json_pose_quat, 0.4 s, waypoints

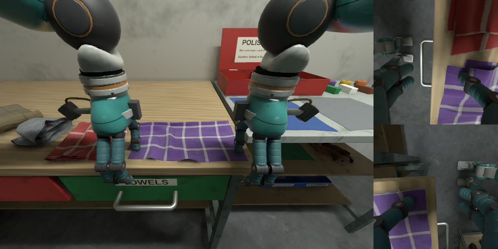R 390 -124 838, -4 1 -100, -100 -1 3, 69, tips 0 -44 146, 12 42 147, -12 43 146. L 395 121 838, -2 1 -100, 100 0 -2, 70, tips 0 45 146, 12 -43 147, -12 -43 147. Base. Head 0 33. Camera 197 0 1055, 84 0 -54, 0 -100 0
{"right": {"position": [0.390, -0.124, 0.838], "rotation": [0.010, 0.711, -0.703, -0.015], "gripper": 0.069, "thumb": [0.000, -0.044, 0.146], "index": [0.012, 0.042, 0.147], "middle": [-0.012, 0.043, 0.146]}, "left": {"position": [0.395, 0.121, 0.838], "rotation": [0.010, -0.706, -0.708, 0.006], "gripper": 0.070, "thumb": [0.000, 0.045, 0.146], "index": [0.012, -0.043, 0.147], "middle": [-0.012, -0.043, 0.147]}, "base": [0.000, 0.000, 0.000], "head": [0.000, 0.576]}

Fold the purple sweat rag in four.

{"right": {"position": [0.390, -0.129, 0.836], "rotation": [0.014, 0.710, -0.704, -0.017], "thumb": [0.000, -0.043, 0.146], "index": [0.012, 0.043, 0.146]}, "left": {"position": [0.392, 0.121, 0.836], "rotation": [0.013, -0.706, -0.708, 0.008], "gripper": 0.068, "thumb": [0.000, 0.042, 0.146]}}
